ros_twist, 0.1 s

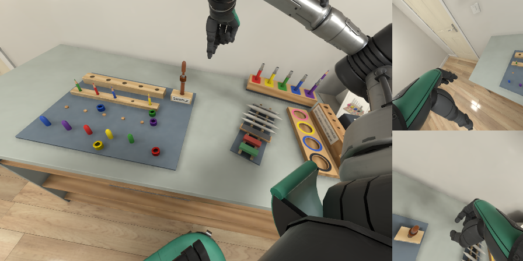R 550 -370 1005, 1 0 -100, 58 -82 1, 10, tips 15 29 124, 15 65 126, 6 43 74, -10 40 66, -22 40 59. L 485 287 1289, 0 0 -100, -95 -30 0, 96, tips 15 12 123, 21 -106 124, 4 -106 125, -13 -107 122, -28 -104 102. Base. Head -32 39. Camera 167 -46 1206, 50 -42 -76, -52 -84 12

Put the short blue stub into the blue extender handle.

right_twist: {linear: {x: 0.090, y: 0.211, z: -0.017}, angular: {x: 0.05, y: -0.04, z: 0.11}}
right_gripper: {position: 0.010}
right_thumb: {thumb_x: 0.000, thumb_y: 0.000, thumb_z: 0.000}
right_index: {index_x: 0.000, index_y: 0.000, index_z: 0.000}
right_middle: {middle_x: 0.000, middle_y: 0.000, middle_z: 0.000}
right_ring: {ring_x: 0.000, ring_y: 0.000, ring_z: 0.000}
right_little: {little_x: 0.000, little_y: 0.000, little_z: 0.000}
left_twist: {linear: {x: 0.000, y: 0.000, z: 0.000}, angular: {x: 0.00, y: 0.00, z: 0.00}}
left_gripper: {position: 0.096}
left_thumb: {thumb_x: 0.000, thumb_y: 0.000, thumb_z: 0.000}
left_index: {index_x: 0.000, index_y: 0.000, index_z: 0.000}
left_middle: {middle_x: 0.000, middle_y: 0.000, middle_z: 0.000}
left_ring: {ring_x: 0.000, ring_y: 0.000, ring_z: 0.000}
left_little: {little_x: 0.000, little_y: 0.000, little_z: 0.000}
cmd_vel: {linear: {x: 0.000, y: 0.000}, angular: {z: 0.00}}
head: {pan: 0.00, tilt: 0.00}
